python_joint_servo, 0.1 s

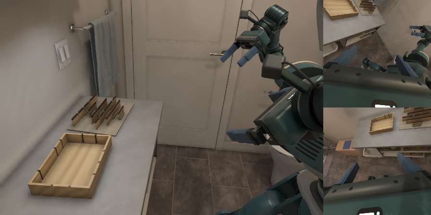R joints 96 92 -31 140 -60 86 47, 280 -254 1252, 66 36 -66, 30 -93 -21, 110. L joints 74 57 -15 126 -61 89 38, 314 156 1276, 27 -77 -58, -72 -56 41, 110. Torso joints 408. Base. Camera 469 541 1502, 6 -87 -50, -100 -8 3
right.servo_j([1.682, 1.613, -0.547, 2.437, -1.045, 1.494, 0.815])
right.gripper.move(0.110)
left.servo_j([1.291, 0.991, -0.260, 2.203, -1.056, 1.550, 0.663])
left.gripper.move(0.110)
torso.move(0.408)
base.move(0.000, 0.000, 0.000)

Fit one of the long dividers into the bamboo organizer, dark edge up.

right.servo_j([1.680, 1.610, -0.548, 2.436, -1.049, 1.494, 0.816])
left.servo_j([1.289, 0.990, -0.261, 2.200, -1.057, 1.551, 0.660])
base.move(0.014, -0.030, 0.093)
